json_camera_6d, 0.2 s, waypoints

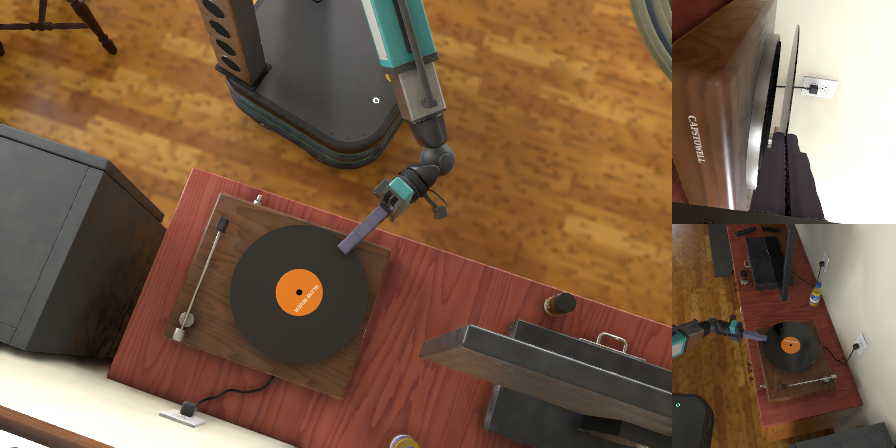R 20 47 1339, -72 68 -16, 1 -23 -97, 1. Camera 1410, 1 -23 -97
{"arm": {"position": [0.020, 0.047, 1.339], "rotation": [0.696, 0.700, -0.159, 0.008, -0.229, -0.973], "gripper": 0.001}}

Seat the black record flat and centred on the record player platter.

{"arm": {"position": [0.020, 0.046, 1.338], "rotation": [0.696, 0.700, -0.159, 0.012, -0.233, -0.972], "gripper": 0.000}}
